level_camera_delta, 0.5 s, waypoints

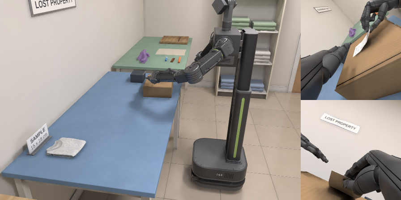R 101 698 1928, -84 48 -25, -52 -85 13, 0, tips 13 33 104, 19 42 105, 6 42 104, -9 36 47, -18 35 43. L 16 722 1784, -7 93 36, 17 37 -91, 25, tips 47 -87 62, 23 -120 81, 4 -129 85, -15 -122 82, -33 -103 72. Base. Camera 821, 0 42 91, 100 1 0

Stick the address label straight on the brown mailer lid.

R502510499t502512495i499494497m499495497r500499500l500500500 L509511503500504500501t501500500i500500500m500500500r500500500l500500500 B500500500
